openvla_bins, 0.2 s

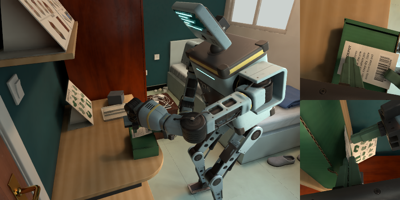R 3 168 1067, -95 8 29, -23 -81 -54, 0. L -85 172 1056, -3 67 75, 98 -13 16, 0. Base. Camera 1517, -3 -87 -49

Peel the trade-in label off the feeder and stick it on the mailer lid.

128 128 128 128 128 128 1 129 136 133 128 128 128 0 128 128 128
